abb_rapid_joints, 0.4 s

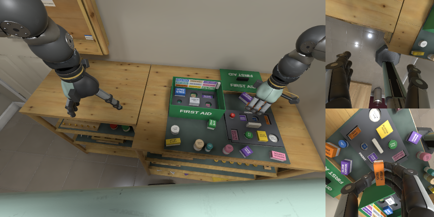R joints 111 69 -121 105 -77 4 -17, 468 -429 1014, 0 -1 -100, -78 62 0, 17, tips 0 -18 144, 23 16 146, 0 16 146, -23 17 146. L joints 132 45 -120 131 -72 23 -98, 408 209 1142, 0 0 -100, 0 -100 0, 126, tips 0 76 145, 23 -74 147, 0 -74 147, -23 -74 147. Torso joints 833. Base. Camera 125 -4 1547, 55 -2 -83, -4 -100 0
T_ROB_R: MoveAbsJ [111.2,68.5,-121.4,105.1,-77.0,4.0,-16.7], vmax, fine, tool0;
T_ROB_R: g_MoveTo 16.5;
T_ROB_R: Set_thumb [0.0,-17.8,144.3];
T_ROB_R: Set_index [23.0,16.0,146.3];
T_ROB_R: Set_middle [0.0,16.4,145.9];
T_ROB_R: Set_ring [-23.0,16.5,146.4];
T_ROB_L: MoveAbsJ [132.3,45.0,-120.0,131.3,-72.1,22.7,-97.9], vmax, fine, tool0;
T_ROB_L: g_MoveTo 126.1;
T_ROB_L: Set_thumb [0.0,75.7,144.9];
T_ROB_L: Set_index [23.0,-74.1,146.5];
T_ROB_L: Set_middle [0.0,-74.1,146.5];
T_ROB_L: Set_ring [-23.0,-74.1,146.5];
Set_torso [832.9];
Set_base [0.0,0.0,0.0];

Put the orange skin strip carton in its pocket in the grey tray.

T_ROB_R: MoveAbsJ [104.7,71.7,-120.7,91.5,-73.8,3.6,1.8], vmax, fine, tool0;
T_ROB_R: g_MoveTo 1.6;
T_ROB_R: Set_thumb [0.0,-0.5,137.1];
T_ROB_R: Set_index [23.0,6.7,143.2];
T_ROB_R: Set_middle [0.0,8.2,143.2];
T_ROB_R: Set_ring [-23.0,7.1,142.9];
T_ROB_L: MoveAbsJ [132.3,44.9,-120.0,131.2,-72.1,22.7,-97.9], vmax, fine, tool0;
Set_base [-0.1,-0.2,0.0];
